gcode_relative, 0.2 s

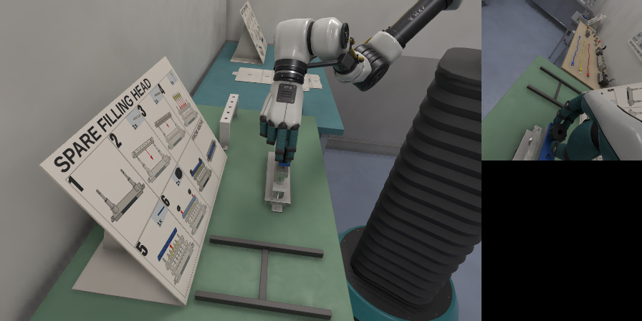R 561 -335 137, -1 2 -100, 91 41 -1, 22, tips 13 26 124, 25 64 126, 6 64 125, -10 40 60, -21 40 55. Base. Camera 1023 -122 470, -66 -46 -59, -60 79 6

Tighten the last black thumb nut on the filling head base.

G91 G1 X0.1 Y-0.5 Z-0.1 A-0.4 B0.0 C-23.3 S7.2
M100 (index) -0.3 -1.3 -0.7
M100 (ring) 0.1 0.8 -1.5
M100 (little) -0.3 0.9 -1.2
